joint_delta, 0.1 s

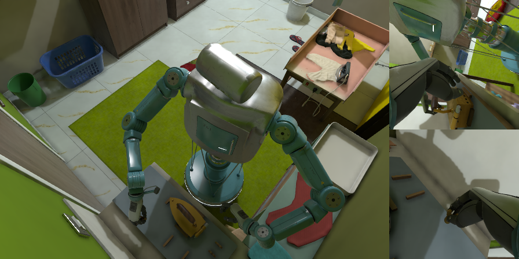R joints 51 28 -55 86 36 -59 43, 573 -113 107, -3 20 -98, 99 15 0, 2, tips 15 39 124, 24 57 126, 6 56 125. L joints 42 62 -59 101 125 -63 -124, 372 198 127, 26 -48 -84, 61 75 -24, 16, tips 16 -31 125, 24 -62 125, 6 -62 125. Torso joints 350. Base. Camera 621 179 1274, -42 -25 -87, -52 86 1

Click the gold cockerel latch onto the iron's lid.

R472498508655398354664498t503522490i498488496m500489495 L500500500500500500500499t500500499i500501500m500499500 B500500500
